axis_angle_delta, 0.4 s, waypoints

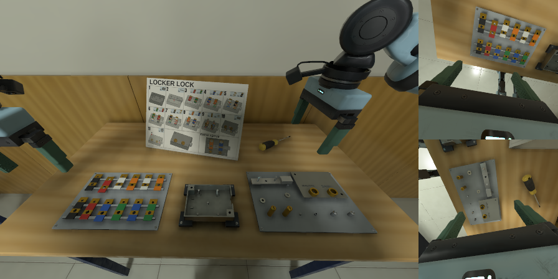R 490 -252 230, 0 0 -100, 100 4 0, 110. L 394 359 218, 0 -1 -100, 0 -100 1, 110. Base. Head 0 40. Camera 208 0 444, 77 0 -64, 0 -100 0

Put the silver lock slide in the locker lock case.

right position: 0.0 0.0 -7.2; rotation: 0.93 0.37 -0.02 0.2; gripper: 5.1
left position: 0.0 0.1 -7.0; rotation: 0.98 0.21 -0.02 0.4; gripper: 5.3
base: 0.0 0.0 0.0
